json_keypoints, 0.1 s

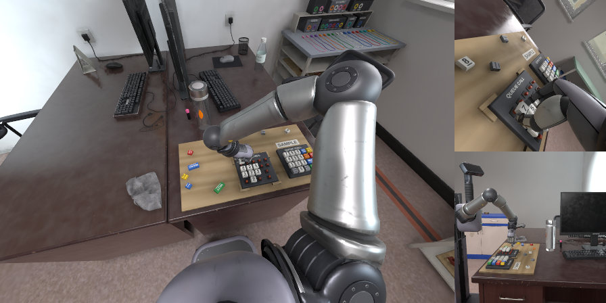R 412 -143 66, 0 0 -100, -1 -100 0, 9, tips 13 23 104, 13 51 105, 6 37 55, -8 35 49. Base. Camera 121 -17 572, 56 -13 -82, -22 -97 0
{"arm": {"points": [411.4, -142.9, 186.4, 411.9, -129.1, 66.3, 411.7, -157.6, 66.4], "thumb": [12.7, 22.9, 104.1], "index": [13.0, 51.1, 105.4], "middle": [5.6, 37.0, 54.7], "ring": [-8.4, 35.0, 48.7]}, "base": [0.0, 0.0, 0.000]}

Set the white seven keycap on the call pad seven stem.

{"arm": {"points": [412.2, -142.7, 185.6, 412.5, -133.0, 65.6, 412.4, -153.0, 65.7], "thumb": [13.4, 30.2, 102.3], "index": [13.8, 45.1, 103.8], "middle": [5.5, 36.9, 54.5], "ring": [-8.3, 35.0, 48.6]}, "base": [0.0, 0.3, 0.000]}
